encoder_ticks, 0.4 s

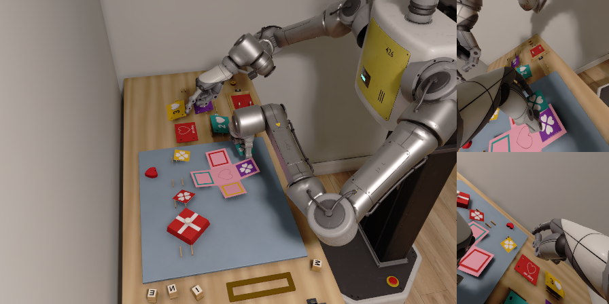R joints 37 47 -45 132 21 -86 61, 601 -168 155, 19 2 -98, 97 14 19, 0, tips 27 85 102, 31 119 131, 6 44 70, -11 41 63. L joints 50 35 -58 119 68 -66 0, 496 -37 74, -8 -1 -100, -10 99 -1, 23, tips 15 -23 122, 17 -78 123, 7 -47 74, -11 -45 66. Torso joints 711. Base. Camera 720 895 942, -13 -72 -68, -98 18 0
2468,2586,1538,3547,2286,1065,2747,0,27,85,102,31,119,131,6,44,70,-11,41,63,2623,2441,1387,3401,2823,1294,2053,23,15,-23,122,17,-78,123,7,-47,74,-11,-45,66,711,0,0,2048

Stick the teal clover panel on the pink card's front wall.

2468,2585,1537,3547,2284,1065,2747,0,27,85,102,31,118,132,6,44,69,-10,41,64,2656,2472,1416,3299,2869,1317,1933,20,15,-26,121,17,-76,123,7,-47,74,-11,-45,66,711,0,0,2048
